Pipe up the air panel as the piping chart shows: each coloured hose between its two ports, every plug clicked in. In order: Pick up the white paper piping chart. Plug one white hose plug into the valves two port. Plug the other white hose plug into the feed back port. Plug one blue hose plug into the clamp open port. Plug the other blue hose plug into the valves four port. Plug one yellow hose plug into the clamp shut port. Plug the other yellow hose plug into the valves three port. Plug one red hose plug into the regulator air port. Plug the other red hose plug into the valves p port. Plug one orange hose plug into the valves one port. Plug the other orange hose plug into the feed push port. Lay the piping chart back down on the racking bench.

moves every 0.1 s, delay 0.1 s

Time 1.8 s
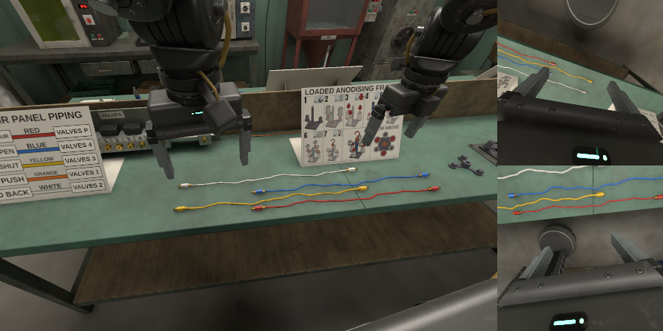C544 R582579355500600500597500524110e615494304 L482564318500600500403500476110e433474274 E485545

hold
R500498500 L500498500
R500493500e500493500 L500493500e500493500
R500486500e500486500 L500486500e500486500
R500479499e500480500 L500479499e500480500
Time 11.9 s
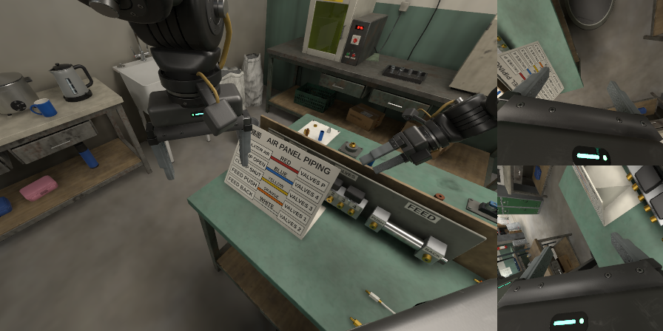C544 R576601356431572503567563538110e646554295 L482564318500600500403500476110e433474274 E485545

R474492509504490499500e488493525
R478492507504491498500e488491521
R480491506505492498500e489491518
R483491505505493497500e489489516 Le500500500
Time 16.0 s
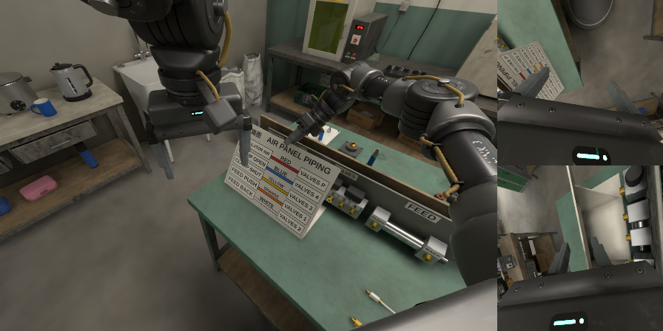C544 R534625406438579496559550563040e588556346 L482564318500600500403500476110e433474274 E485545

R492510499
hold
hold
R500499500500500500460
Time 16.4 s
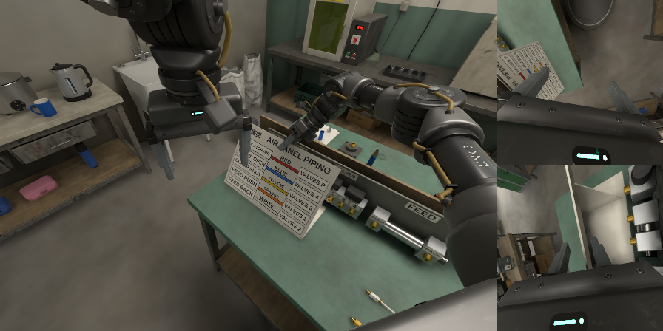C544 R532628406438578496559550563040e587558346 L482564318500600500403500476110e433474274 E485545

hold
hold
hold
hold
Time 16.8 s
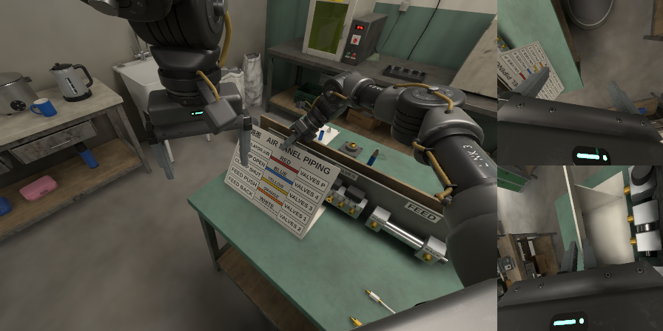C544 R532628406438579496559550563003e587557347 L482564318500600500403500476110e433474274 E485545

hold
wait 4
R500498499
hold
hold
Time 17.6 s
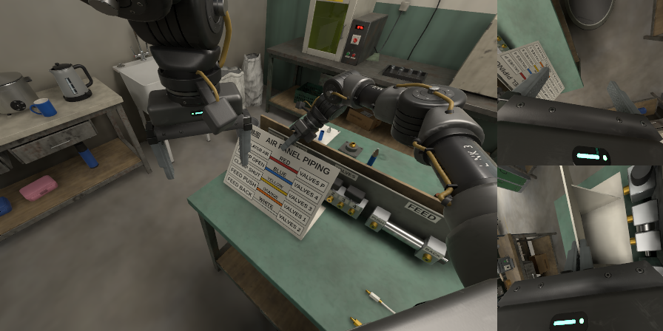C544 R531628406439579496559550563003e587557346 L482564318500600500403500476110e433474274 E485545

R500498499
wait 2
R496491495
R493484490
R491481483e521491493
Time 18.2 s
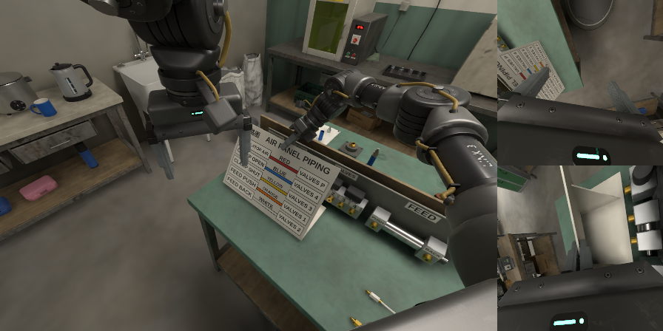C544 R530625404439579496560549563003e589556345 L482564318500600500403500476110e433474274 E485545

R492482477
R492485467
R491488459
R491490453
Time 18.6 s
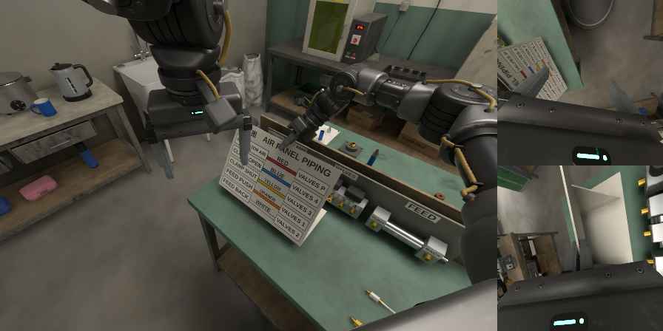C544 R526619392439579497560549563003e602555340 L482564318500600500403500476110e433474274 E485545

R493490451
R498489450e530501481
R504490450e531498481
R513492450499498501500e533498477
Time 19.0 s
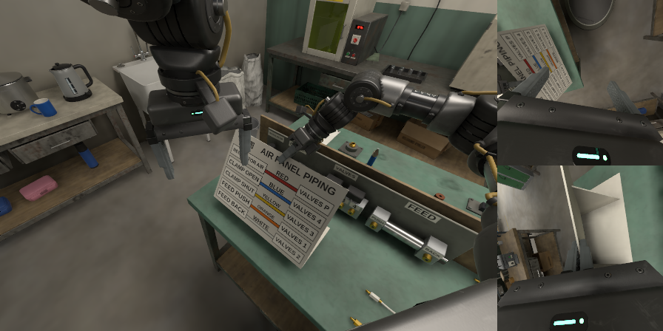C544 R525615372439579497560549563000e615556333 L482564318500600500403500476110e433474274 E485545

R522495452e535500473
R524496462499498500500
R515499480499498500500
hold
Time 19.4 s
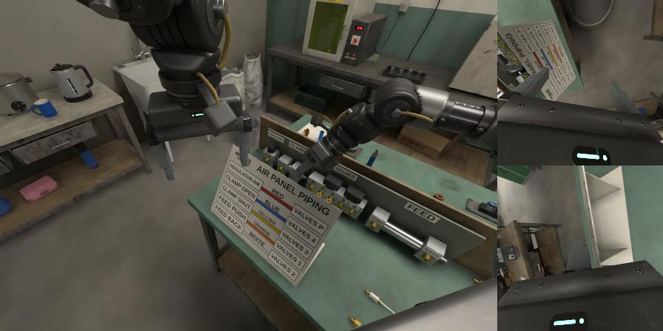C544 R532614357438579496558549564000e625556324 L482564318500600500403500476110e433474275 E485545

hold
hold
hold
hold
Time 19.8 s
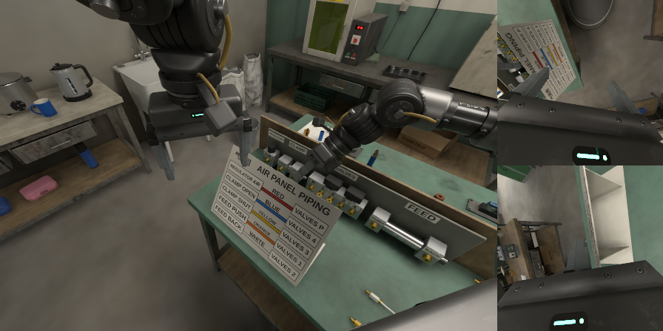C544 R533614357438579495558550564000e626556323 L482564318500600500403500476110e433474274 E485545

R502498504500501500540
R503498510
R503501515500502500500
R503505516
